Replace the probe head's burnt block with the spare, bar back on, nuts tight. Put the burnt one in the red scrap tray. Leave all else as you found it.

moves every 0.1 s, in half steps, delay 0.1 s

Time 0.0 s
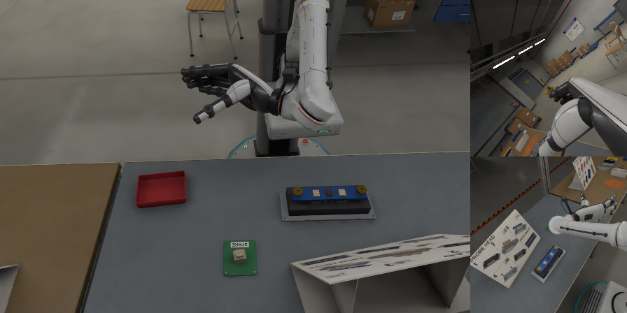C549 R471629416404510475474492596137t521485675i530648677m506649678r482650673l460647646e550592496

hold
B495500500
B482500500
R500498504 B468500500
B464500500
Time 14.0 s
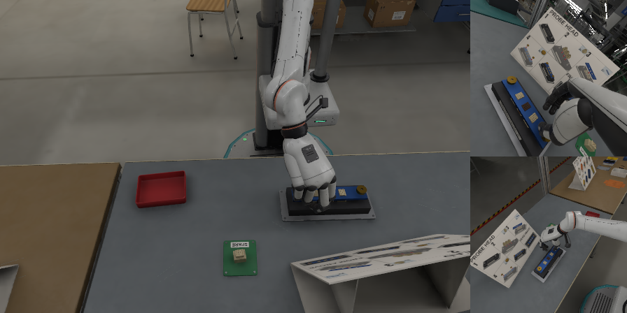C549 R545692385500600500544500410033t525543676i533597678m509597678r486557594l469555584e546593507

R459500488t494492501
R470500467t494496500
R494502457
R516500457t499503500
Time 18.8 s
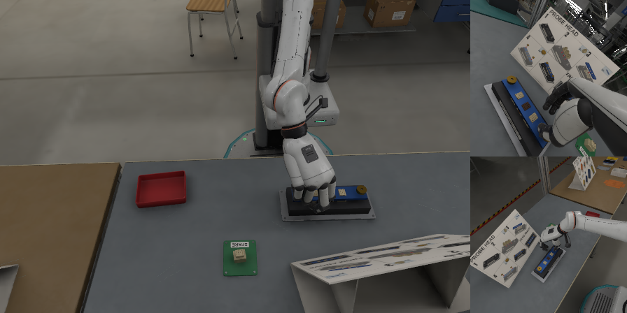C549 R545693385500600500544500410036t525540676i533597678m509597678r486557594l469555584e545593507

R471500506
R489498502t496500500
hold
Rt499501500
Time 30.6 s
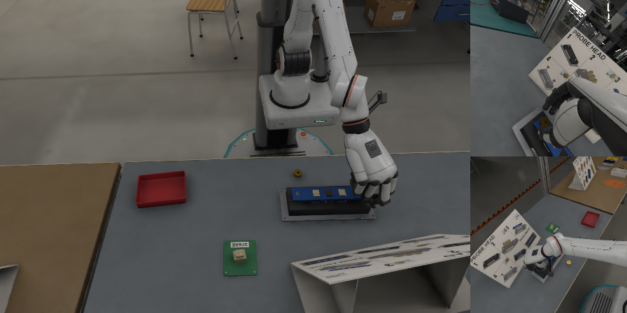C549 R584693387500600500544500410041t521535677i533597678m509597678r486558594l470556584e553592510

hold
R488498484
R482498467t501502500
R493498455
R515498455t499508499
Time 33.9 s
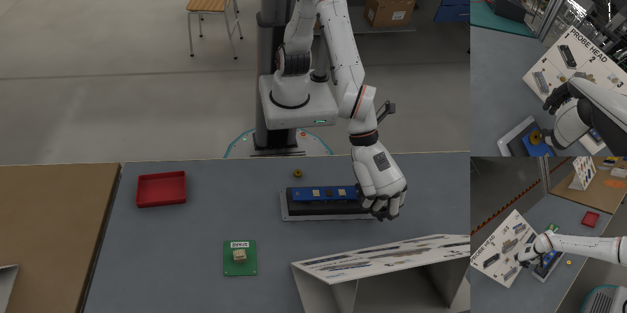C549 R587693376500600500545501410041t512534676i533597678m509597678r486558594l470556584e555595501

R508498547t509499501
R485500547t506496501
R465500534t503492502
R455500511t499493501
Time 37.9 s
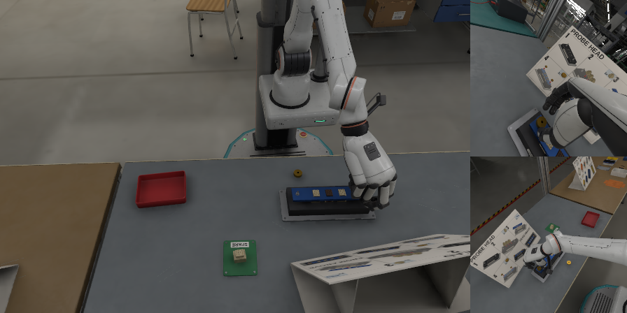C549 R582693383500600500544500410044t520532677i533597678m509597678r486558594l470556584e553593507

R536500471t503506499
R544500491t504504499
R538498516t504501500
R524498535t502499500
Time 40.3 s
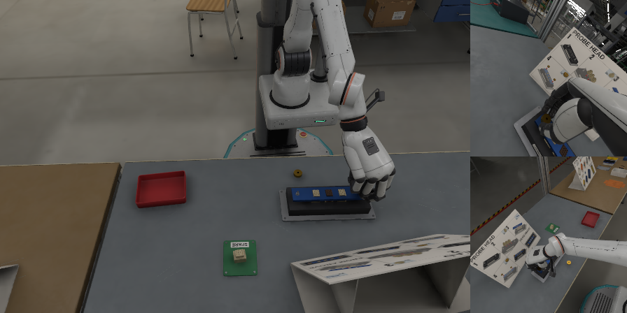C549 R583693389500600500544500410021t521543677i534586678m509585679r486558594l470556584e553592512

Ri500495500
Ri500495500
Rt500503500i500500499m500499500
Rt501506499i499500499m500498500r500500496l500500497
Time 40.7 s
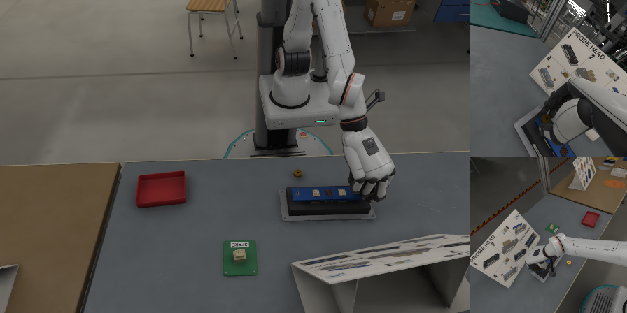C549 R583693389500600500544500410020t521543676i534582678m509586677r486558594l470556584e553592512

R499494503l501500496
R499490503t500505499i499497499m500498499r500500496
R498484501t500505499m500497499r500500496l501501496
R498478501t500506499i500496499m500496499r500500496
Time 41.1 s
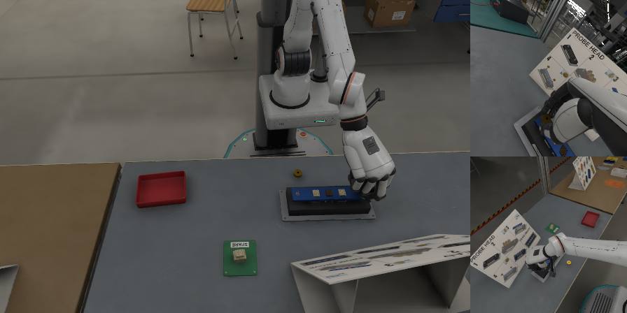C549 R583692389500600500544500410018t522545676i533583678m509586678r486557590l470556581e553592512

R496474512r500501496l500501497
R492474529r500501496l500501497
R489480550r500501496l500501497
R483488567
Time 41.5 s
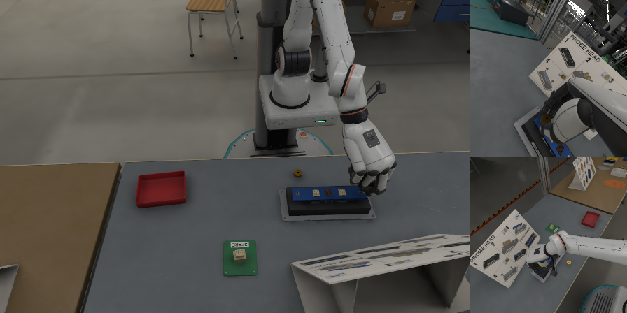C549 R582687392500600500544500410018t521545677i534582678m509585678r486558585l470557576e552591517

R480496578t501507498r500501497l500501498
R481504580t501508498m500496498r500502498l500501498
R482520573t501509498i499496499r499502498
R485542559r499502498
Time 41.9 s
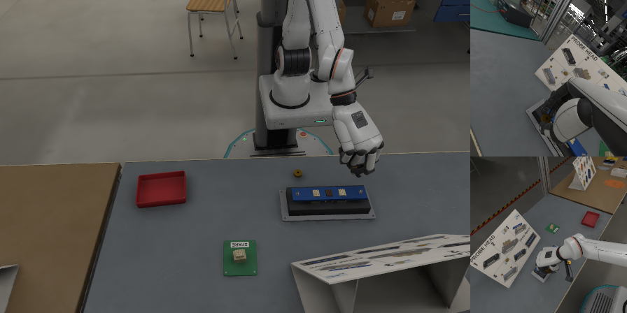C549 R579687407500600499544499410017t522545676i534582678m509585678r486559581l469559573e550590533

R489562542
R493572526t500507498
R497570514t500506498i499497499m500497499
R499556506
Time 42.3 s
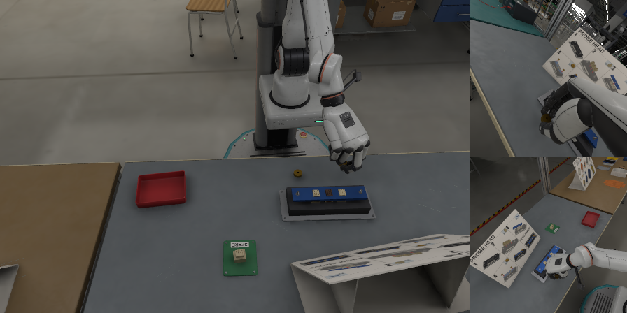C549 R576697417500600499544499410017t522545677i534582678m509585678r485561580l469559573e550590537

R499538503t500507498i499496499m500496498
R498526501t501508498
R498514501t501509498
Rt500506499i500497499m500497499
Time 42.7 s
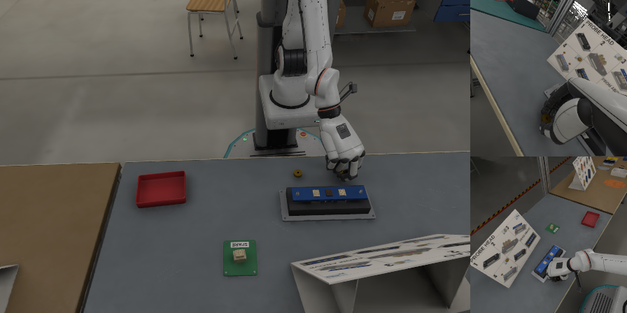C549 R576709418500600500544500410017t522545676i533582678m509585677r485561580l469559573e550590532

hold
hold
hold
R500504500
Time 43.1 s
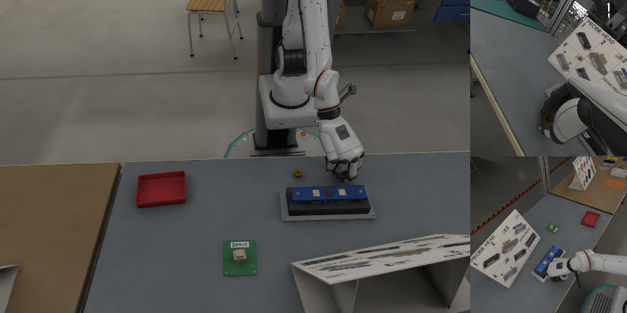C549 R576709418500600500544500410017t521545677i534582678m509585678r485561580l469559573e550590532

R500508500
R498498501
Rt501508498
Ri499497499
Rt501507498
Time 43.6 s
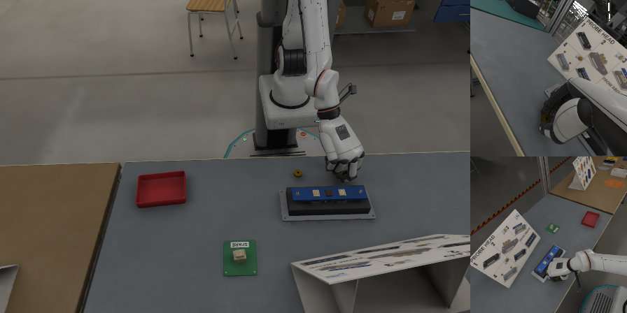C549 R576709418500600500544500410017t521545677i534582678m509585678r485561580l469559573e550590532

hold
hold
R501498502t500505499i499498499m500497499
Rt500501500i500499500m500499500
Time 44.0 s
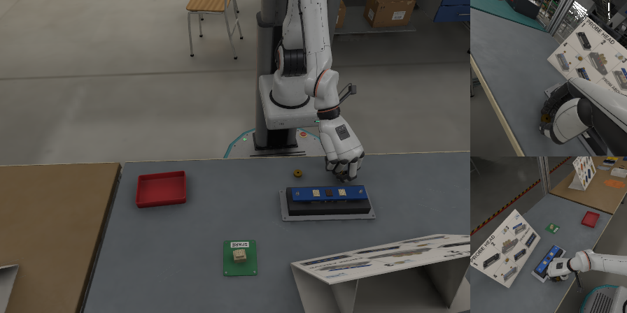C549 R576709418500600500544500410017t522545676i534582678m509585678r485561580l469559573e550590532

Rt500499500i500501500m500501500
R498498501t500499500i500501500m500502500
Rt500498500i500502500m500502500
R498496501t500498500i500503500m500503500
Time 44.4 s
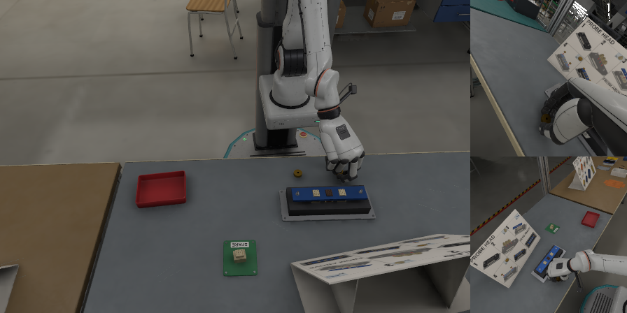C549 R576709418500600500544500410020t521543677i534583678m509586678r485561580l469559573e550590532

R500492500t500494500i500508500m500506500r500499502l500499502
R500484500t500490500i500514500m500511500l501497504
R498478501t500486500i500517500m500515500r500497508l501497508
R498470501500502500500t500491500i500512500r500498506l501499505
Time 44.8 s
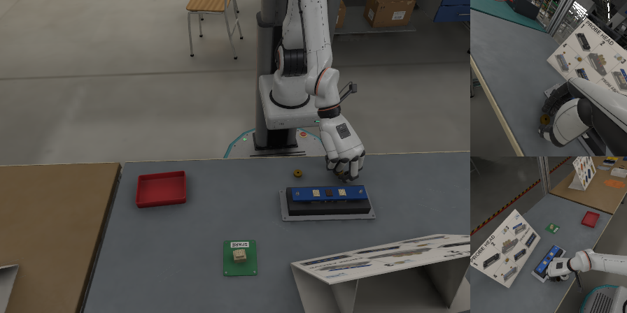C549 R576707418500600500544500410035t521537677i534592678m509594678r486560582l469558575e550590533

R498456497500506500500l501500503
R495440492500512500500r500500503l501500502
R483434473501520502500l500500502
R473434449501528502500r500500503l500500502
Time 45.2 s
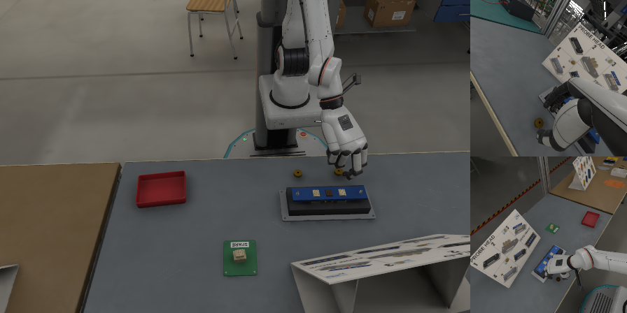C549 R576698417500600500540500408056t521528677i534604678m509605678r486558588l469556580e550590539

R462458427501532502500r500500503l501500503
R453484414500534500500r500500503l501500502
R451500410500532500500l501500502
R455504420499526503500r500499502
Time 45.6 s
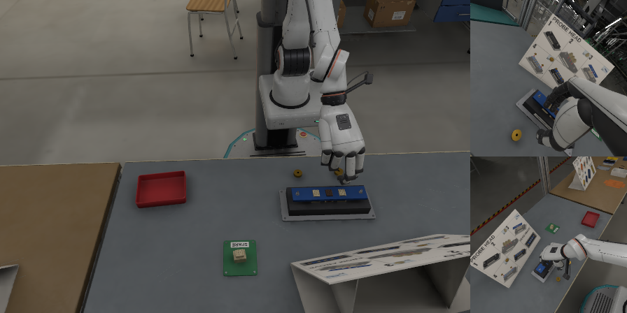C549 R568688402501600501517500401056t521528677i534604678m509605678r486558592l470556584e550590531

R466510441498518504500
R481518465497512502500
R490514485
hold
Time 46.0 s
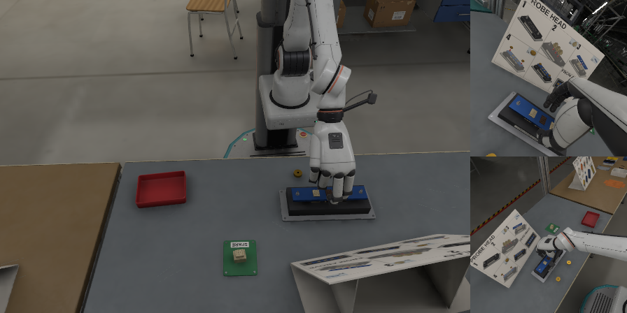C549 R561690390500600501503501400056t521528677i534604678m509605678r486557594l470556585e551591518

hold
hold
hold
R501512502
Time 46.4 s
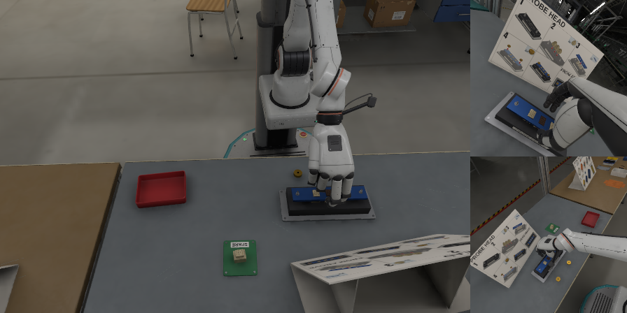C549 R561691388500600500502500400056t521528677i534604678m509605678r486557594l470556585e551591518

R501524502
R500530500
R498524501
R499514503
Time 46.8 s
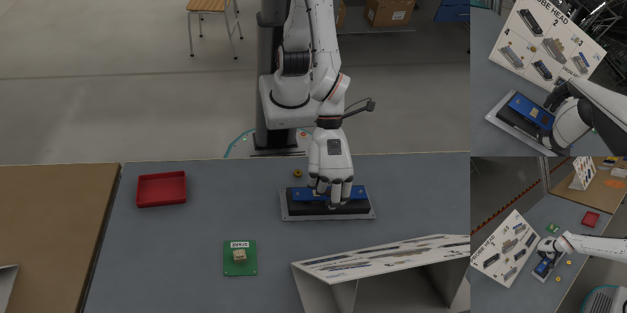C549 R561696388500600500502500400056t521528677i534604678m509605678r486557594l470556585e551591516

hold
hold
R498498501
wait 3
Rt500506500i500494500m500495500
hold
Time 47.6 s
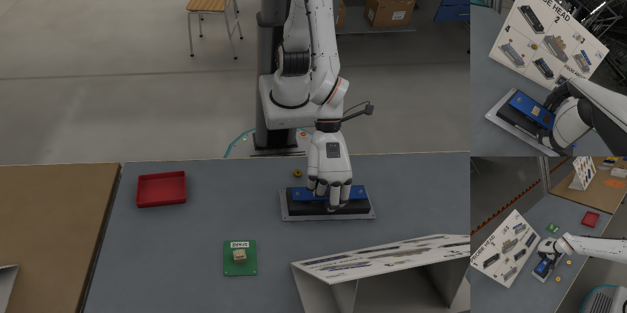C549 R561698388500600500502500400056t521528677i534604678m509605678r486557594l470556585e551591516

Rt500505500i500494500m500495500
Rt500504500i500494500m500495500
Rt500504500i500494500m500495500
Rt500504500i500499500m500495500
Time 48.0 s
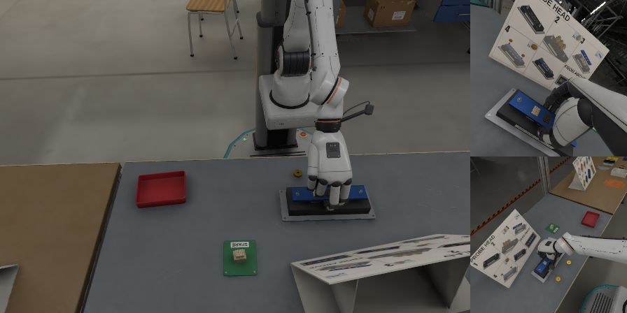C549 R561698388500600500502500400042t521534677i534597678m509598678r486557594l470556585e551591516

Rt500499500m500499500
Rt500509498i499494498m500497498r500501498l500500498
Rt501517496i499489498m500493497r500500496l500500496
Rt502524494i498487497m500490496r500500496l501500496
R498496501r500500496l501501496
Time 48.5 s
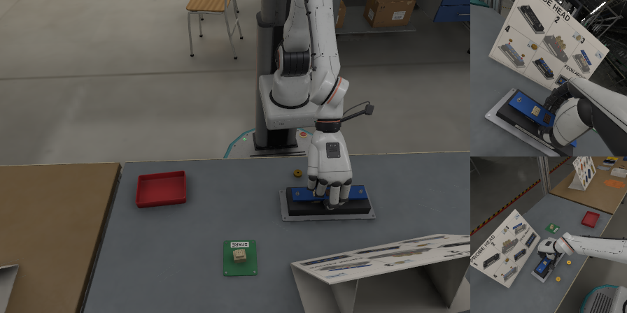C549 R561698388500600500502500400038t521536677i534595678m509595677r486557592l470556583e551591516

R499490503i498487497m499490497r500500496l501501496
R501484502r500501496
R500480500r500501496l500501497
R498476501r500501496l500501497
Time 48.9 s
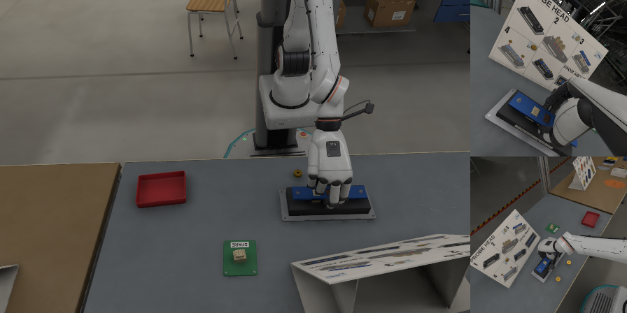C549 R561697389500600500502500400037t521537677i534595678m509595677r486557587l470557578e551591516

R499474503
R499472503r500501497l500501497
R498472501
R500478500r499502498l500501498
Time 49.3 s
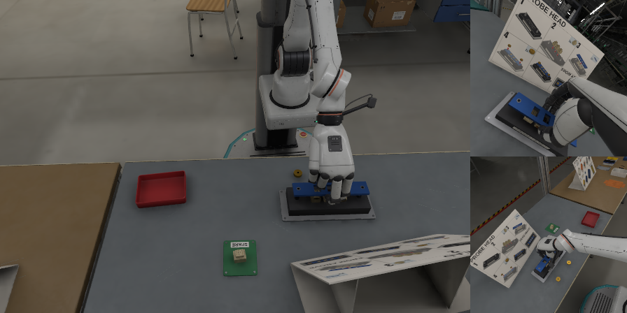C549 R561691389500600500502500400037t521537677i534594679m509595678r486558582l469558574e551591518

R500490500
hold
R498498501r500502499
hold
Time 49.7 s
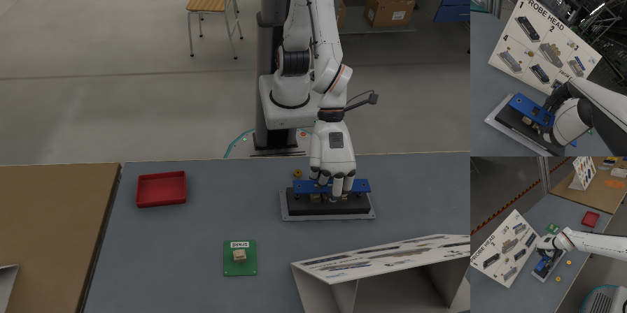C549 R561689388500600500502500400037t521537677i534594679m509595678r486560580l469559573e551590519

R499496503
hold
hold
R498498527
R497498556
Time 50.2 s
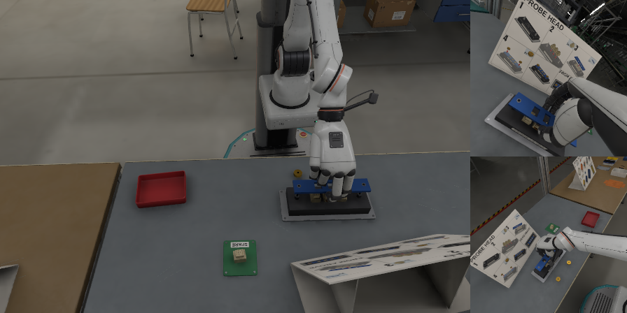C549 R561689388500600500502500400037t521537677i534594679m509595678r486561580l469559572e551590519

R497496578
R495500586
R495514586
R495530579
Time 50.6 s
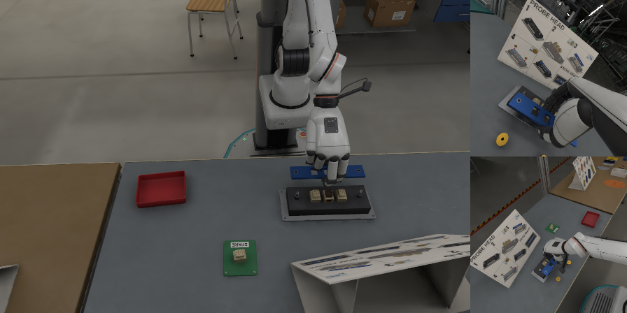C549 R560689403500600499502499400037t521537677i534594679m509595678r486561580l469559572e550590534

R497552559
R499568536
R500564519
R500546507
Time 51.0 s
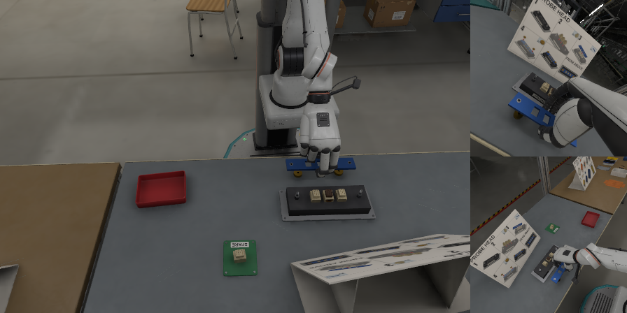C549 R559700416500600499502499400037t521537677i534594679m509595678r486561580l469559572e550590543

R499530503
R498518501
R498508501
hold
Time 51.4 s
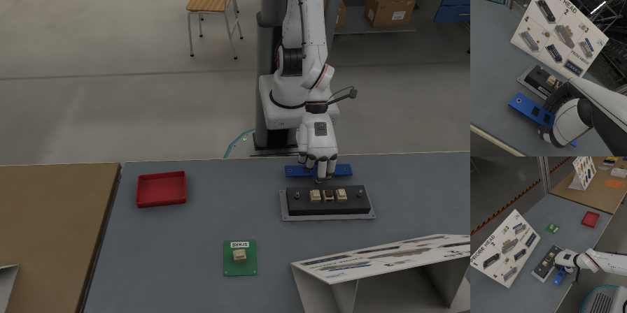C549 R560708417500600500502500400037t521537677i534594678m509595678r486561580l469559572e550590539

hold
Rt501517496i499490498m500493498
R498500501t500506499i500497499m500497499
Rt500499500i500501500m500501500
Rt500499500i500501500m500501500
Rt500498500i500502500m500502500
R500498500t500498500i500502500m500502500
R500490500t500495500i499507500m500505500r500499502l500499502
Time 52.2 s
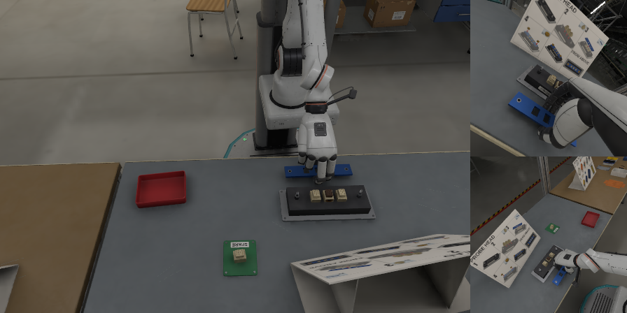C549 R559708417500600500502500400041t521534677i534597679m509597678r486561580l469559572e550590539

R500482500t500494500i500508500m500507500r500500505
R500474500r500499506l501497507
R500468500i500502499m500503500r500499504l501499504
R500458500r500496506l502497505
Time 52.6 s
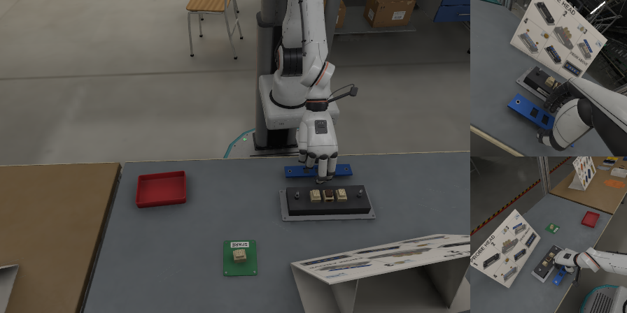C549 R559705417500600500502500400053t521529677i534604679m509603678r486560583l469558575e550590541

R500450496r500497505l501498504
R499446484r500498505
R499448472r500500503l500500502
R499466468r500500502l500501502
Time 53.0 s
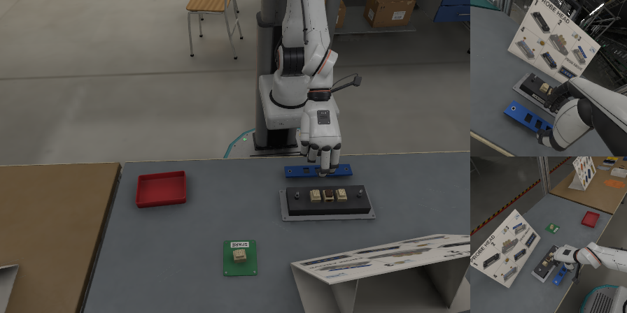C549 R560694416500600499502499400056t521528677i534605678m509605678r486557591l470554582e550591544

R499486472r500501502
R499498484l500501502
hold
hold
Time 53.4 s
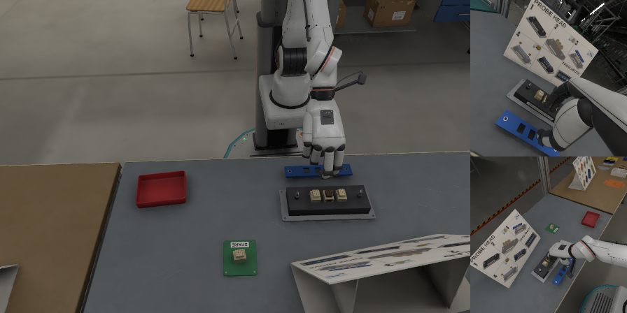C549 R560690410500600500502500400056t521528677i534605678m509605678r486557594l469555584e550590540

hold
Rt501499500i500502501m500499499
Rt500490502i498513503m499486492
Rt500474502i494528502m498469471
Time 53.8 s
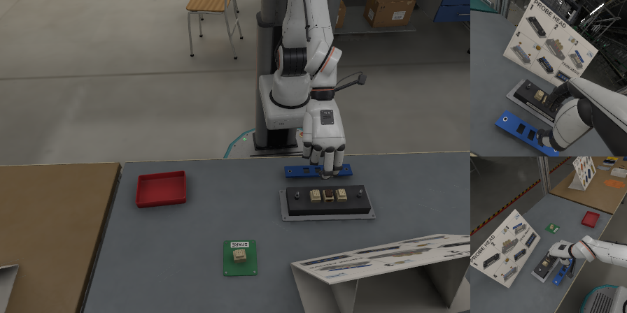C549 R560690410500600500502500400057t521527677i534607679m509603677r486557594l469556585e550590540

Rt500465499i492530499m499462446
Rt501469496i492527495m501476442
R500498500500498500500i494516496m502492465
Rm501499486
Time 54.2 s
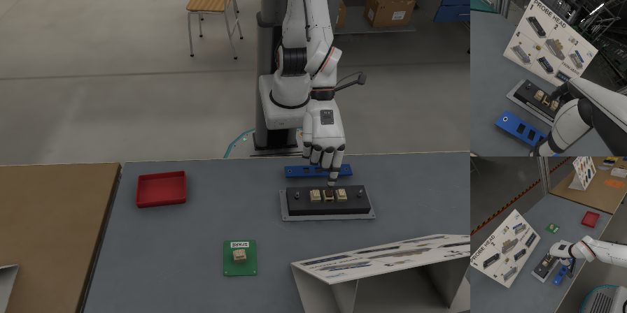C549 R560690410500600500502500400094t522488676i524644677m508562613r486557594l469556585e550590540

Rt500498500m500500496
hold
Rt500509502i500497501
R496500490500500496500t500515502i500492502
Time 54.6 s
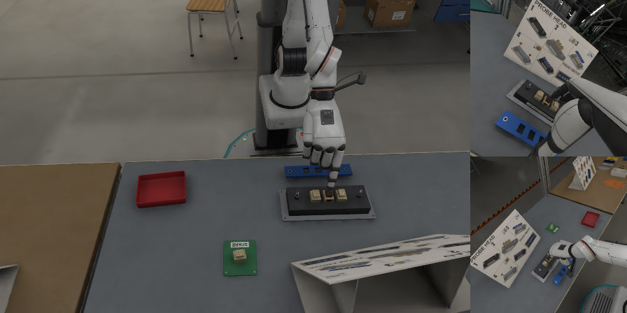C549 R560689410500600500503500400100t522485675i522649676m508562606r486557594l469556585e550590540

R493500478501500490500t500515501i500489502
R490498469501500483500t499510500i499488501
R487498464499500479500t499510500i499488500
R486498462499502479500t500511500i500490500
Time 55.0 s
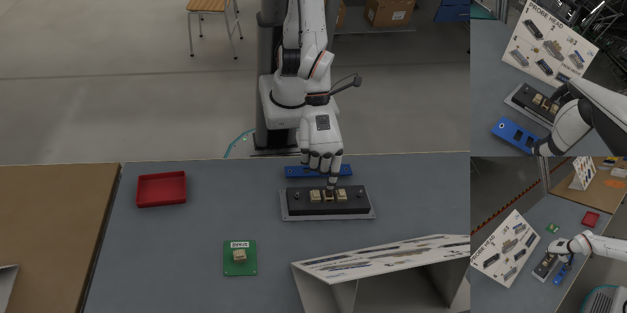C549 R559690406507600501503501400076t522502677i522636678m508562606r486557594l469556585e550590535

R487498464500502477500t500511500i500490500
R488500465500500477500t500509500i500490500
R488502465498500478500t500509500i500490500
R489504464499502475500t500508500i500490500
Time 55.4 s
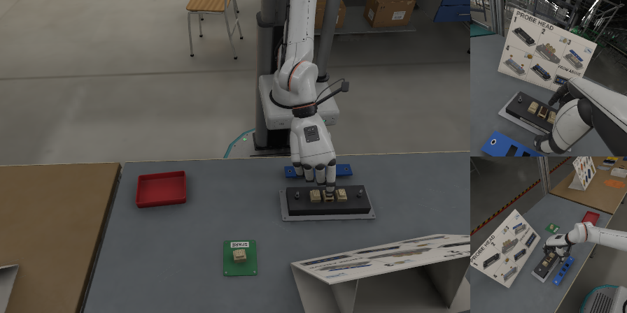C549 R557690396525597501503501400054t521516677i521620678m508562606r486557594l469556585e549590525

R490506466499502475500t500509500i500489500
R494514468498502478500t500509500i500488500
R500522477498502482500t500509500i500489500
R503524489500500486500t500503500i500494500
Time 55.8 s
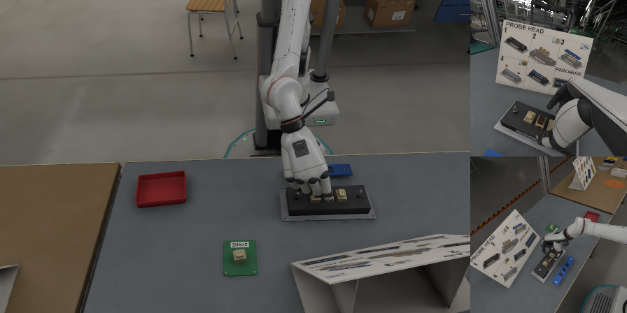C549 R556692389541591501502500400035t521527677i521606678m509562606r486557594l469556585e546591513

R505518497498502489500t500504500i500496500
R504510502499502494500t500505499i500493499m500500499r500500499l501500499
Rt500502499i500498499m501500500l501500500
Rm500500501
